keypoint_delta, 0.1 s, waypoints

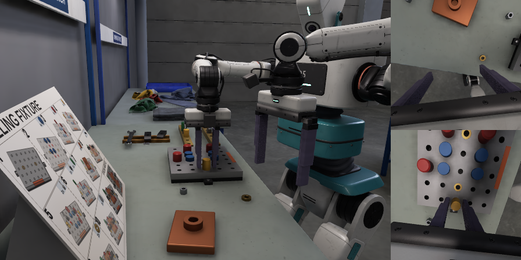R 38 322 863, 0 100 0, 99 0 13, 34. L 190 244 631, 0 100 0, -43 0 90, 128. Base. Camera 372, 0 25 97, 100 -2 0

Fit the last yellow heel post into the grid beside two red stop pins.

R500491500500500500500500500 L500499500 B500500500
